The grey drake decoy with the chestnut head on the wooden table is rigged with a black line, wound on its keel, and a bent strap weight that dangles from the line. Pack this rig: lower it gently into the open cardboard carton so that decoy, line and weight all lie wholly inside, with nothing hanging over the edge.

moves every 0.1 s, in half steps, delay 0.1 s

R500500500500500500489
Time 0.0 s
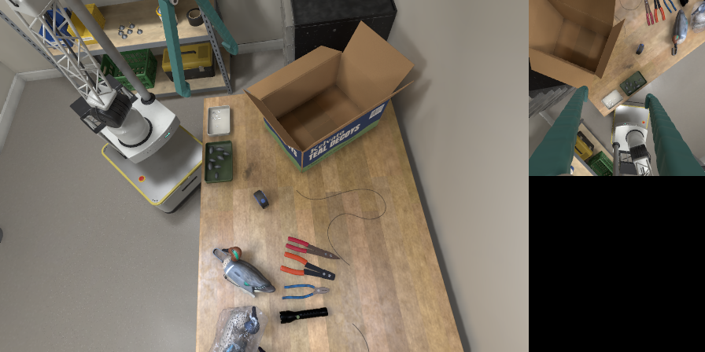C567 R438671416500600500433500426190e319597453

R501504487
R503508470500500500478
R505516445
R508524422500500500467
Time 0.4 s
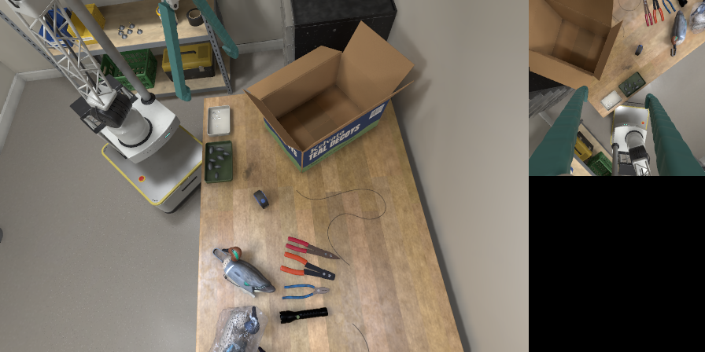C567 R438672412500600500433500426188e319597452

R509530405
R510530399498498501469
R512532398
R512532398497498499476
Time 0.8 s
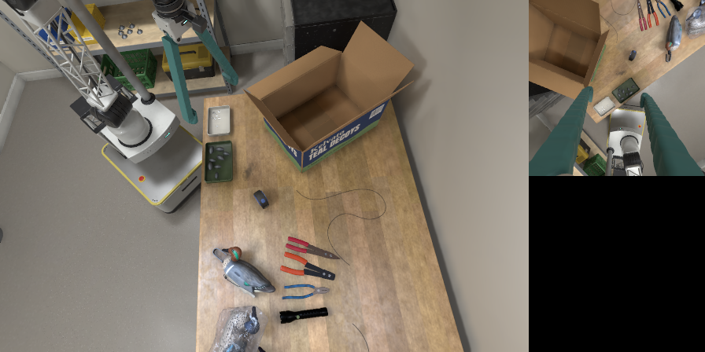C567 R440678391500600502434501425155e325600444

R509532398
R508532400496500500483
R511534401
R511534401496498500500
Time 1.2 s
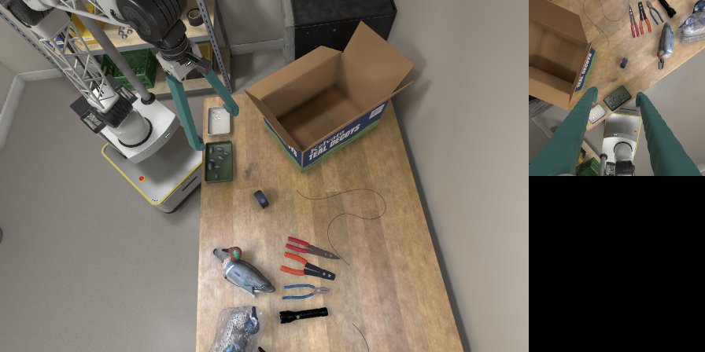C567 R442685372500600502434501425131e333604434

R510536399
R510536399
R511536401497498499500
R510538402
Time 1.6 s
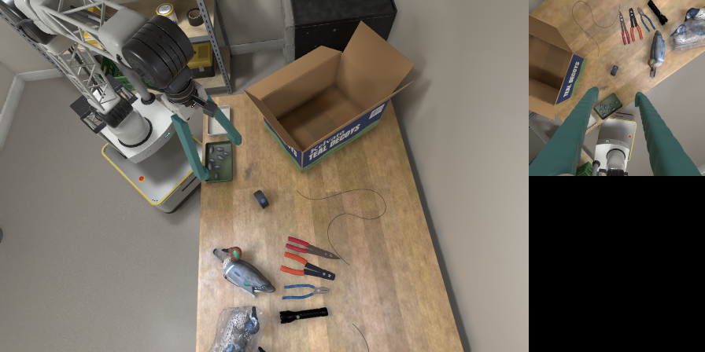C567 R444693348500600502435501424124e341609422

R510540402
R511540404496498500500
R511540404
R511542404
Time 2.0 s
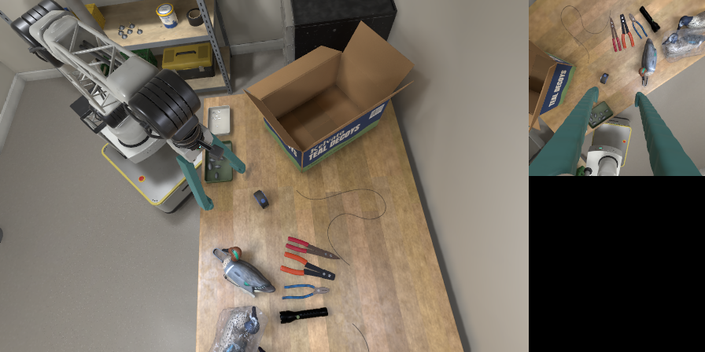C567 R447702326500600501437501423124e349617408

R511546404
R509548405497498499500
R510548407
R510550407
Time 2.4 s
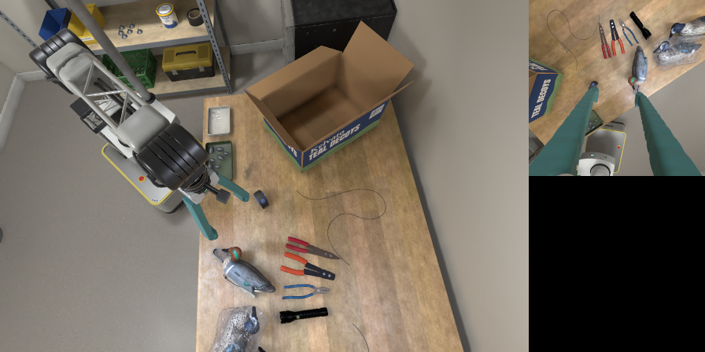C567 R448710308499600501437501422124e356627393

R509554409497498499500
R509556412
R510560414496500498500
R510566418496500498500
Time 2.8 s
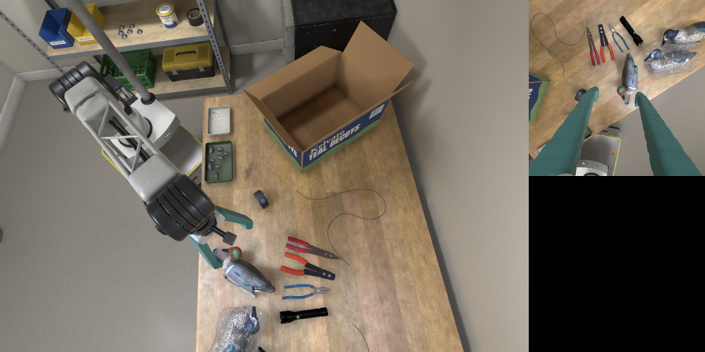C567 R450722288500600501438501422124e363640378

R507570425
R508578434
R505570452
R503556470
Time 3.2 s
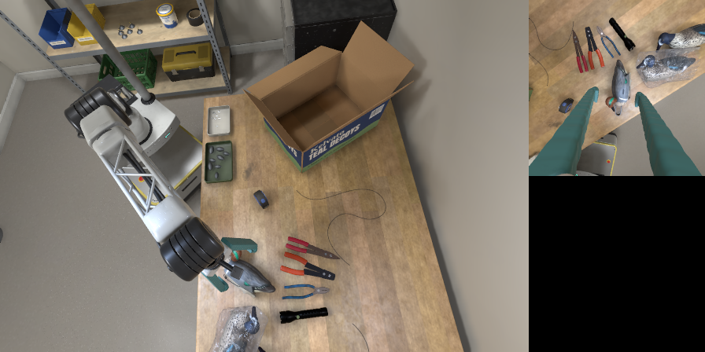C567 R452740270500600501438501422124e367652366

R501530487
R501514494
R500500500497498499500
hold
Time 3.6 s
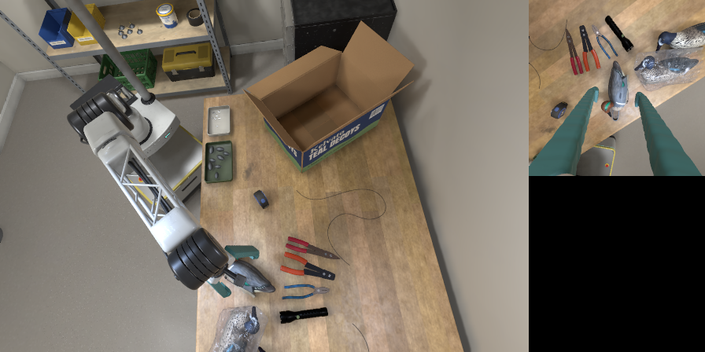C567 R452746268501600500438500421124e368655364

hold
R499510498
R500526496
R500548496
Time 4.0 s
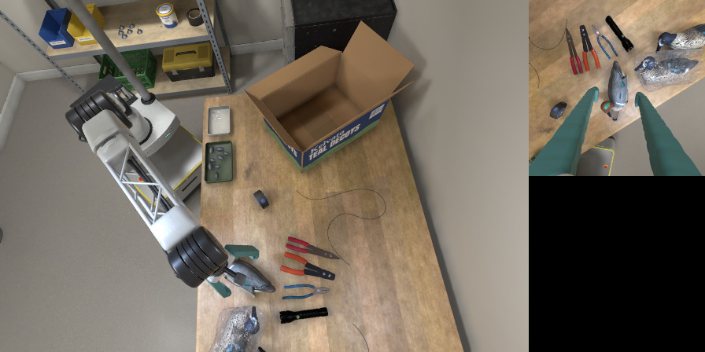C567 R452746268501600499439500421124e367654365

R500570496498498501500
R500576496
R500568496500500500479
R498552497
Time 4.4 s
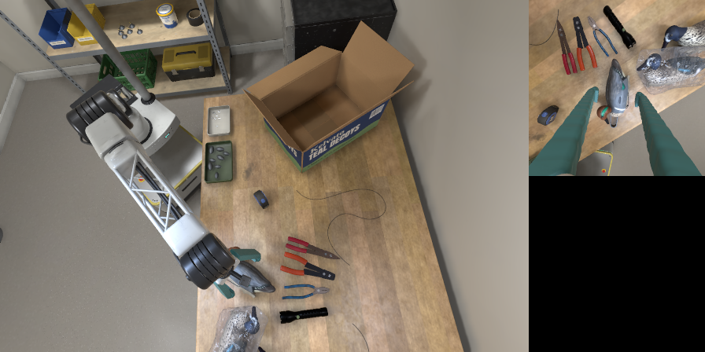C567 R452762266500600499439499420124e368654364

R500540500
R501524502
hold
hold
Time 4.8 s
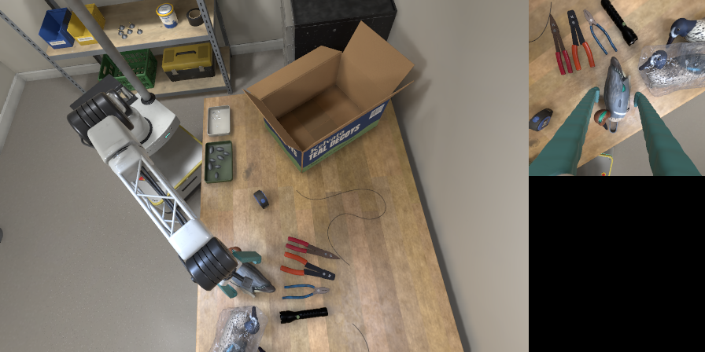C567 R452769266500600499439500421114e368655364

R500498500500500500470
hold
hold
hold
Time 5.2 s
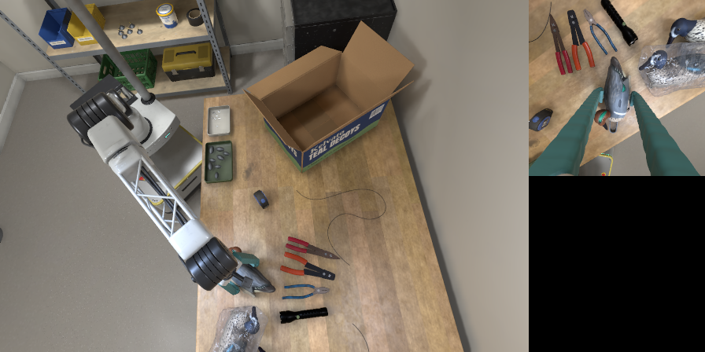C567 R452769266500600499439500421087e368655364

hold
hold
R500500500500500500490
R500500500500500500490
R500500500500500500490
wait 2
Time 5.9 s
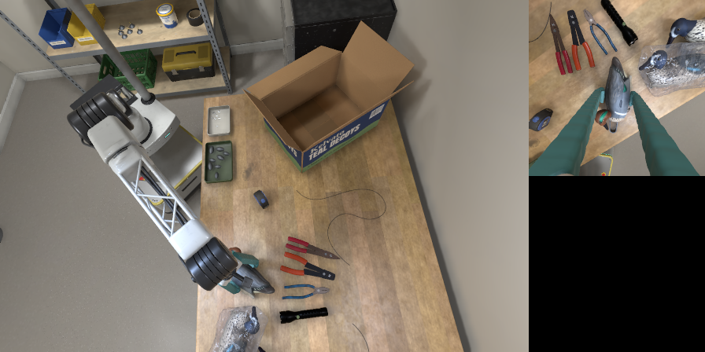C567 R452769266500600499439499421083e368655364

hold
R500496500
R497484499
R497464499
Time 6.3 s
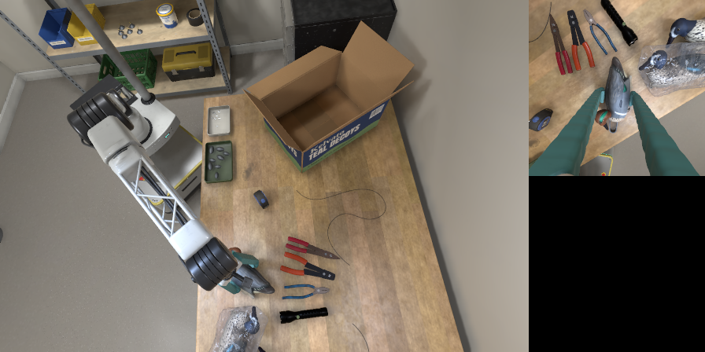C567 R452769266500600499439500421082e368655364

R500438500
R500416500498500497500
R500404500495500496500
R500396500494500494500
